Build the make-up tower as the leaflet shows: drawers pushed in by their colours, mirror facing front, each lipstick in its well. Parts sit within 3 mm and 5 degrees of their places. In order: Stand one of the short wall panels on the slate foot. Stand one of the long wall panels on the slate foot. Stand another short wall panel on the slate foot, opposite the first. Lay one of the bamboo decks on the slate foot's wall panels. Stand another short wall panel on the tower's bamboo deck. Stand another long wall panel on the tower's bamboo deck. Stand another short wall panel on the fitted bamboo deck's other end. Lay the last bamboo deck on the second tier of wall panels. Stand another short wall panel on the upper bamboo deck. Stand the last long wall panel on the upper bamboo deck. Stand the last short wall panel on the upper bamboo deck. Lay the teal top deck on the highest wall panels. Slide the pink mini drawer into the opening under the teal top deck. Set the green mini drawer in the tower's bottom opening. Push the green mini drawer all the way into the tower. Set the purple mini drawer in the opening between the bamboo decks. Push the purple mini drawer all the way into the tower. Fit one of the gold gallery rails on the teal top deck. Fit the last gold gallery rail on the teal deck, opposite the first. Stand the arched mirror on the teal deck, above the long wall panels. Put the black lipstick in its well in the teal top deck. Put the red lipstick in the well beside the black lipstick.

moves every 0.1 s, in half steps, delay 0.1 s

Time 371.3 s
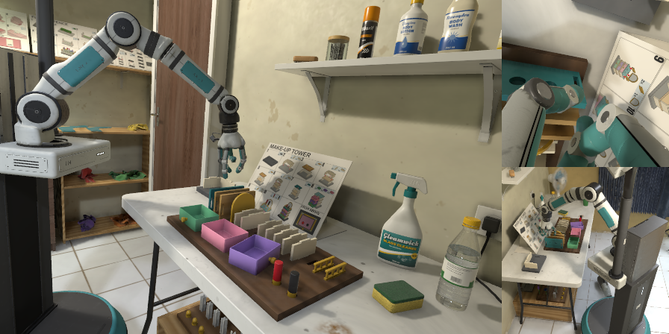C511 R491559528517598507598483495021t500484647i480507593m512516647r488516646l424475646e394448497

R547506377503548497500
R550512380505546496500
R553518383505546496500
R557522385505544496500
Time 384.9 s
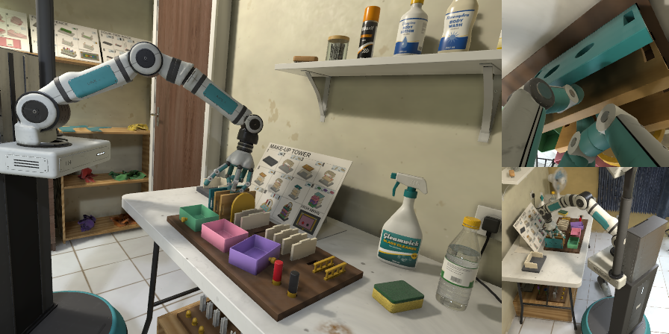C511 R491575509482597485562500422019t500484647i480507593m511514647r490515646l403468640e413469497

R499500498
hold
hold
Rt500515496m495493499r505493499
Rt500514498
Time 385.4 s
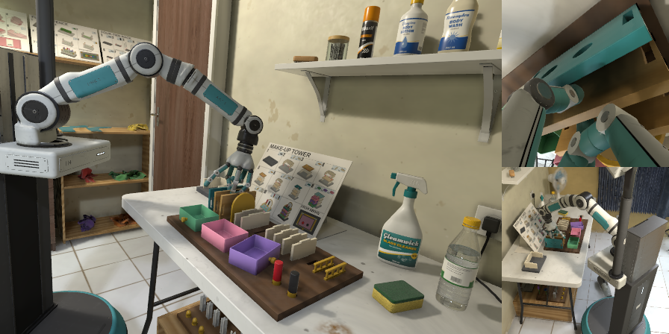C511 R491575509482597485562500422019t500484647i480507593m511514647r490515646l403468640e413469497

Rt500517495m495494500
Rt500518492m495493499r504492499
Rt500521486m496492499r503492499
Rt500522483m497489497r501490499
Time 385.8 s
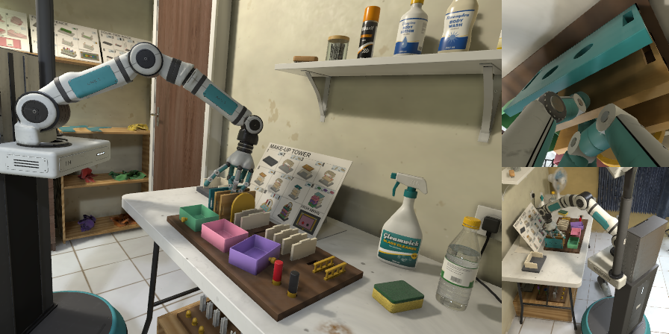C511 R491575509482597485562499422011t500494647i480507593m508515650r492515649l403468640e413469497

Rt500521481m497487496r502486496
Rt500519481
Rr502484494
hold
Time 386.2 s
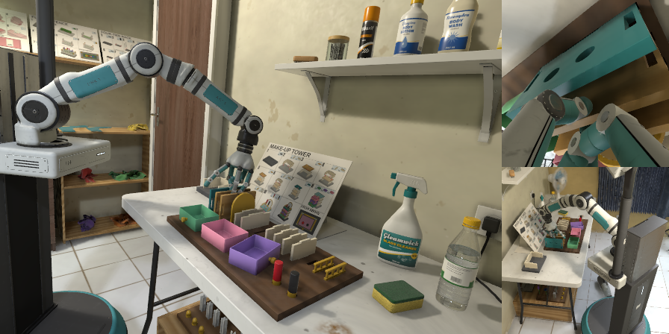C511 R492575508482597485562499422011t500497643i480507593m507517652r492517652l403468640e413469497

hold
hold
hold
hold
